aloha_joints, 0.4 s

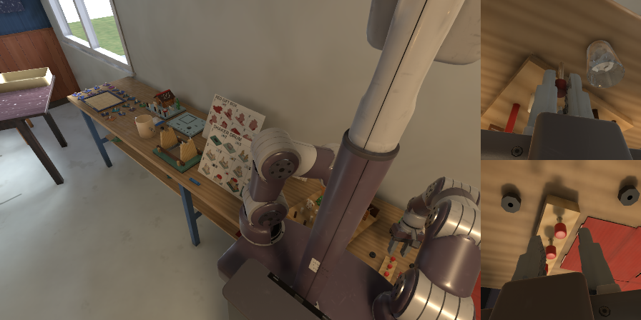R joints -4 58 39 52 -7 42 -20, 481 -180 90, -18 -9 -98, 48 -88 -1, 36. L joints -39 4 94 73 -75 9 -52, 287 47 110, 18 5 -98, -24 97 0, 13. Torso joints 918. Base. Camera -294 -29 993, 58 49 -65, 65 -76 0
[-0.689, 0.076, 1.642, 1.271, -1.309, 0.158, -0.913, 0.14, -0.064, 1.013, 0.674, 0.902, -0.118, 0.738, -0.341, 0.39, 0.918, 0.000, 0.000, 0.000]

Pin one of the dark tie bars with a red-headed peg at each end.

[-0.689, 0.075, 1.642, 1.271, -1.309, 0.158, -0.912, 0.00, -0.062, 1.093, 0.677, 0.863, -0.129, 0.684, -0.339, 0.39, 0.918, 0.000, 0.000, 0.000]
